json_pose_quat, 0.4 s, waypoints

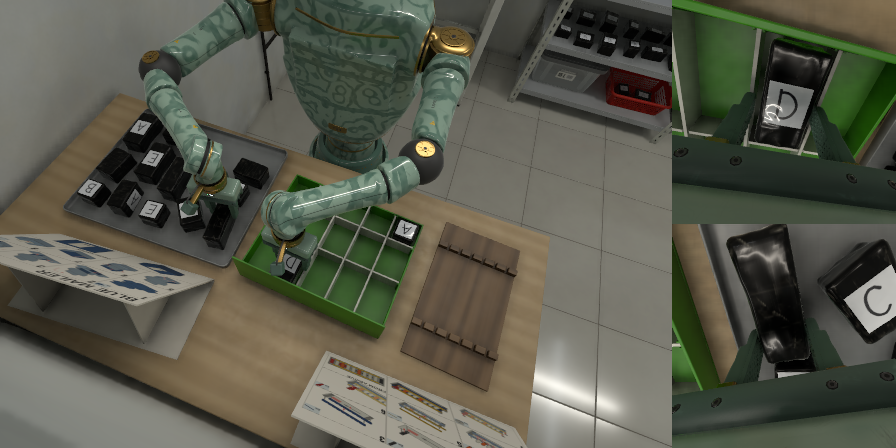R 565 -149 49, 1 0 -100, 17 -98 0, 46. L 621 67 55, 1 1 -100, -5 -100 -1, 61. Base. Camera 937 265 880, -47 -15 -87, -37 93 4
{"right": {"position": [0.565, -0.149, 0.049], "rotation": [0.000, 0.996, 0.087, 0.004], "gripper": 0.046}, "left": {"position": [0.621, 0.067, 0.055], "rotation": [0.004, -1.000, 0.027, -0.005], "gripper": 0.061}, "base": [0.000, 0.000, 0.000]}

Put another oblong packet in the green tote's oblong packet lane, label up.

{"right": {"position": [0.564, -0.139, 0.118], "rotation": [-0.024, 0.984, 0.179, 0.014], "gripper": 0.043}, "left": {"position": [0.603, 0.068, 0.117], "rotation": [-0.067, -0.998, 0.020, -0.002]}}
